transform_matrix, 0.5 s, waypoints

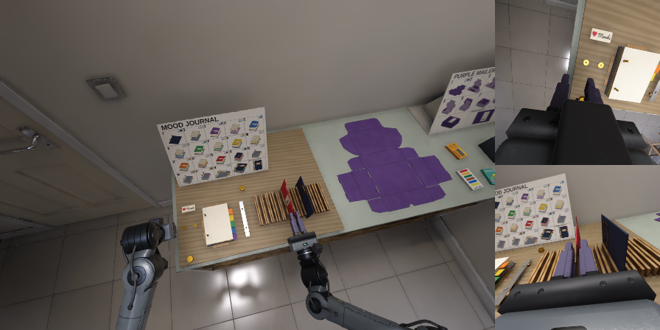R 418 -179 906, 98 21 0, 21 -98 0, 13. L 354 279 946, 25 5 -97, 21 -98 0, 30. Base. Head 0 62. Camera 224 0 1689, 47 0 -88, 0 -100 0
right matrix: 0.000 0.212 0.977 0.418 0.001 -0.977 0.212 -0.179 1.000 0.001 0.000 0.906; gripper: 0.013
left matrix: 0.946 0.209 0.250 0.354 0.202 -0.978 0.051 0.279 0.255 0.003 -0.967 0.946; gripper: 0.030
base: 0.000 0.000 0.000
head: -0.002 1.084

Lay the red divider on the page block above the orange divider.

right matrix: 0.001 0.212 0.977 0.418 0.001 -0.977 0.212 -0.179 1.000 0.000 -0.001 0.907; gripper: 0.000
left matrix: 0.946 0.209 0.250 0.355 0.203 -0.978 0.051 0.279 0.255 0.003 -0.967 0.946
